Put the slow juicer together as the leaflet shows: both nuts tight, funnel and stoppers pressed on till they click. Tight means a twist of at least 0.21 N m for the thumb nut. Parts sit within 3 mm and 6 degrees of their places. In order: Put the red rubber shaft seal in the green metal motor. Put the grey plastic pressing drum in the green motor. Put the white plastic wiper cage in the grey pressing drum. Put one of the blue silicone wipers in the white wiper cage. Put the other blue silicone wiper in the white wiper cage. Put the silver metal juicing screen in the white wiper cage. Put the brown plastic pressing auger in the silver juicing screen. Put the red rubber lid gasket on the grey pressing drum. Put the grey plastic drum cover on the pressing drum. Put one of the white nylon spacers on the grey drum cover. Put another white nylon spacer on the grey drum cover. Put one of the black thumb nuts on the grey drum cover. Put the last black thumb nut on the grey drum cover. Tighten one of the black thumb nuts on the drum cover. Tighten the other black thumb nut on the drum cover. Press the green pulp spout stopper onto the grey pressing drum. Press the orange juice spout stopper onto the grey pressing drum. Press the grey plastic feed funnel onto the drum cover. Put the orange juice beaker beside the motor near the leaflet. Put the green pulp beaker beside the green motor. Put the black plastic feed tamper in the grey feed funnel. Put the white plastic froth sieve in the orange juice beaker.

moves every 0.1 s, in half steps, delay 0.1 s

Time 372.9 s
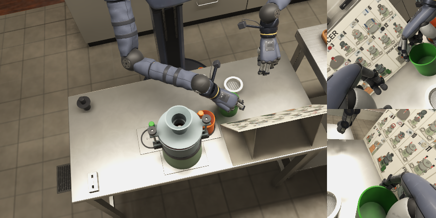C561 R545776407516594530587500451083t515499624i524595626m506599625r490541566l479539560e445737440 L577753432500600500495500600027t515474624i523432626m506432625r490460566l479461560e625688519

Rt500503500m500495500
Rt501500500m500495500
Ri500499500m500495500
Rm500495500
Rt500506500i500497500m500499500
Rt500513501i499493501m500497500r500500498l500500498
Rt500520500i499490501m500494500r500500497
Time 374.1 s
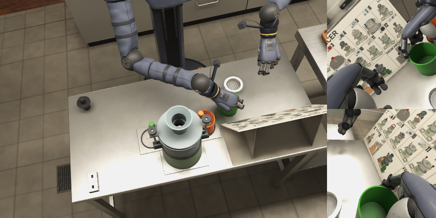C561 R545775407516594530587500451075t515502624i524592625m506592625r490541562l479539556e445737439 L577753432500600500495500600027t515474624i523432626m506432625r490460566l479461560e625688519

R442464516500506500500l500500498
R417472519500508500500r500501497l500500498
R401480519501510498500
R395486515501512498500r500501498l500501498
R396490510502514501500
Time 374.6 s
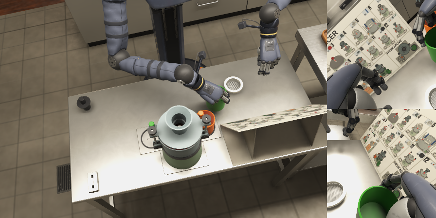C561 R528767411519594528584499445075t515502624i524592626m506592625r490541558l479540553e427739444 L577753432500600500495500600027t515474624i523432626m506432625r490460566l479461560e625688519

R395492505502518501500r499501498
R393494501500520500500
R394496496500522500500
R395498492502522501500
R394498486502524501500
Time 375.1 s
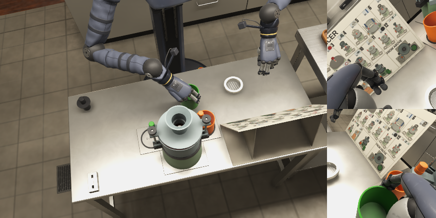C561 R499765412524594524572499431075t515502624i524592626m506592625r490542556l478541551e400735455 L577753432500600500495500600027t515474624i523432626m506432625r490460566l479461560e625688519

R395500482502524501500
R397502476502524501500
R399502470500524500500
R403502462500522500500
R406504455500520500500
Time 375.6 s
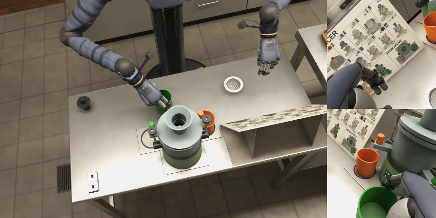C561 R470764406529594519555500416075t515502624i524592626m506592625r490542556l478541551e379721466 L577753432500600500495500600027t515474624i523432626m506432625r490460566l479461560e625688519

R411506446500518500500
R419510437500516503500
R438512429500512503500
R461512427500510500500
R493514431500508500500
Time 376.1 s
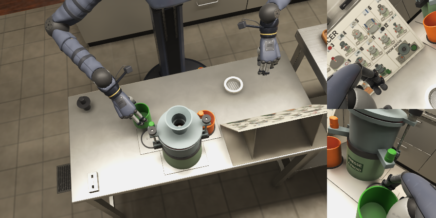C561 R448767391531594514541500409075t515502624i524592626m506592625r490542556l478541551e371711466 L577753432500600500495500600027t515474624i523432626m506432625r490460566l479461560e625688519

R523514442499506502500
R543512458499504502500
R548510471500504500500
R543508480
R534506486
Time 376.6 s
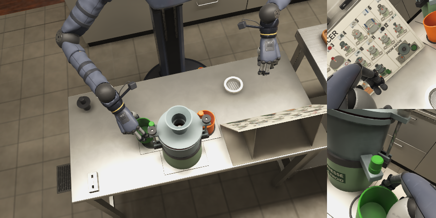C561 R453770376532594513536501407075t515502624i524592626m506592625r490542556l478541551e381720457 L577753432500600500495500600027t515474624i523432626m506432625r490460566l479461560e625688519

R521504493
hold
hold
R500498500497500500500
hold
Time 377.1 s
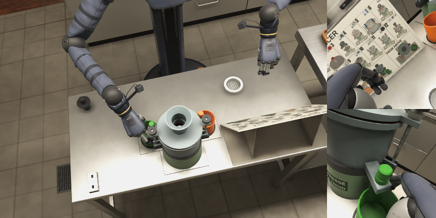C561 R458771374532594513535501406075t515502624i524592626m506592625r490542556l478541551e385723454 L577753432500600500495500600027t515474624i523432626m506432625r490460566l479461560e625688519

R500500500500500500500
hold
R499502502501500498500
R499506502502500497500
R499508502
